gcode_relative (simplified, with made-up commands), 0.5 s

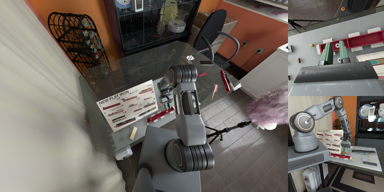R 397 60 82, -54 -39 -74, -59 81 0, 20. Base. Head 12 58. Camera 6 180 828, 52 11 -85, 21 -98 0

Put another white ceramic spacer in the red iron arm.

G91 G1 X23.3 Y17.0 Z-14.6 A0.0 B0.2 C-4.4 S59.3
